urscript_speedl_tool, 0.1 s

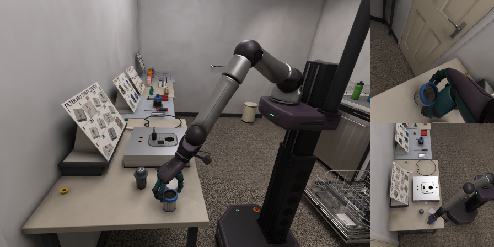R -28 525 555, 0 100 0, -82 0 -57, 63, tips 15 6 125, 24 84 125, 6 84 126, -10 40 66, -21 40 59. Base. Camera 589, 2 40 92, 100 -6 0

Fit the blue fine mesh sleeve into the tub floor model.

speedl(in_tool([0.000, 0.000, 0.000, 0.00, 0.00, 0.00]), a=5)
rq_move(105)
set_thumb([0.000, 0.010, 0.000])
set_index([0.000, -0.019, 0.000])
set_middle([0.000, -0.019, 0.000])
set_ring([0.000, 0.000, 0.000])
set_little([0.000, 0.000, 0.000])
set_base([0.000, 0.000, 0.00])
